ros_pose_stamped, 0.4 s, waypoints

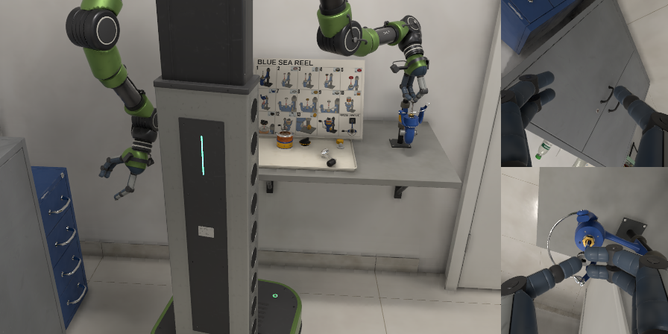R 401 -536 969, -10 -8 -99, 85 51 -12, 3, tips 0 -11 130, 12 9 131, -12 9 131. L -82 340 784, -23 66 -71, -54 -70 -47, 72, tips 0 45 145, 12 -44 146, -12 -44 146. Base. Camera -1352 -449 1567, 86 23 -45, 26 -97 0
right_pose: {position: {x: 0.4012, y: -0.5356, z: 0.9690}, orientation: {x: -0.489, y: -0.870, z: 0.058, w: 0.024}}
right_gripper: {position: 0.0032}
right_thumb: {thumb_x: 0.0000, thumb_y: -0.0114, thumb_z: 0.1299}
right_index: {index_x: 0.0115, index_y: 0.0087, index_z: 0.1305}
right_middle: {middle_x: -0.0115, middle_y: 0.0091, middle_z: 0.1309}
left_pose: {position: {x: -0.0816, y: 0.3403, z: 0.7843}, orientation: {x: -0.897, y: 0.228, z: 0.207, w: 0.316}}
left_gripper: {position: 0.0723}
left_thumb: {thumb_x: 0.0000, thumb_y: 0.0453, thumb_z: 0.1453}
left_index: {index_x: 0.0115, index_y: -0.0443, index_z: 0.1461}
left_middle: {middle_x: -0.0115, middle_y: -0.0439, middle_z: 0.1461}
base: {forward: 0.0000, left: 0.0000, turn_left: 0.000}

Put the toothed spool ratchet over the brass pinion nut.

right_pose: {position: {x: 0.4012, y: -0.5355, z: 0.9630}, orientation: {x: -0.489, y: -0.870, z: 0.057, w: 0.024}}
right_gripper: {position: 0.0002}
right_thumb: {thumb_x: 0.0000, thumb_y: -0.0081, thumb_z: 0.1279}
right_index: {index_x: 0.0115, index_y: 0.0060, index_z: 0.1292}
right_middle: {middle_x: -0.0115, middle_y: 0.0052, middle_z: 0.1291}
left_pose: {position: {x: -0.0816, y: 0.3401, z: 0.7844}, orientation: {x: -0.897, y: 0.228, z: 0.207, w: 0.316}}
left_gripper: {position: 0.0728}
left_thumb: {thumb_x: 0.0000, thumb_y: 0.0456, thumb_z: 0.1453}
left_index: {index_x: 0.0115, index_y: -0.0446, index_z: 0.1462}
left_middle: {middle_x: -0.0115, middle_y: -0.0442, middle_z: 0.1461}
base: {forward: 0.0000, left: 0.0002, turn_left: 0.000}
